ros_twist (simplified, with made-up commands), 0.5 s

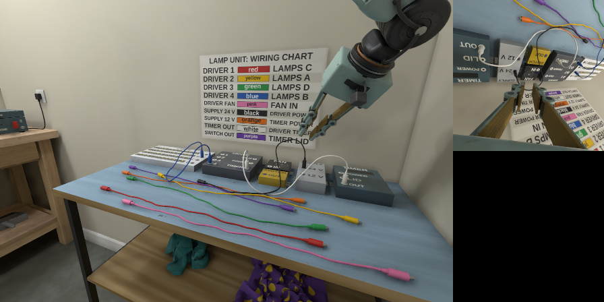R 876 -645 1030, 53 41 -74, -20 91 36, 23. Camera 185 -648 1155, 89 36 -29, 38 -92 0

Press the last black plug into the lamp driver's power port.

twist: {linear: {x: -0.102, y: 0.179, z: 0.003}, angular: {x: 0.93, y: 0.99, z: -0.89}}
gripper: {position: 0.023}
